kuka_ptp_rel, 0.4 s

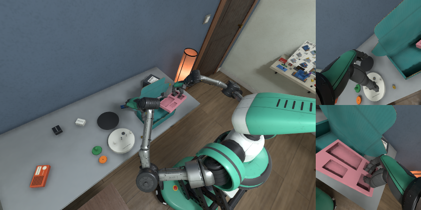R joints 85 30 -63 102 -119 97 -129, 522 -50 142, -20 -4 -98, 96 18 -20, 12, tips 16 32 124, 24 59 125, 6 59 125, -10 41 58, -22 41 52. L joints 58 51 -15 114 55 -105 28, 515 300 220, 0 0 -100, -100 0 0, 96, tips 15 12 123, 21 -106 124, 4 -106 125, -13 -107 122, -28 -104 102. Torso joints 219. Base. Camera 132 600 904, 40 -48 -78, -63 -77 15

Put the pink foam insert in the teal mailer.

R: PTP_REL {A1 0.05, A2 -11.15, A3 -5.62, A4 -2.56, A5 -11.31, A6 -1.52, A7 10.94}
R: GRIP(0.0)
R: SET_thumb({thumb_x -0.5, thumb_y -1.2, thumb_z 0.6})
R: SET_middle({middle_x 0.2, middle_y -1.1, middle_z -1.4})
L: PTP_REL {A1 0.16, A2 -0.05, A3 -0.06, A4 0.03, A5 -0.01, A6 -0.12, A7 0.05}
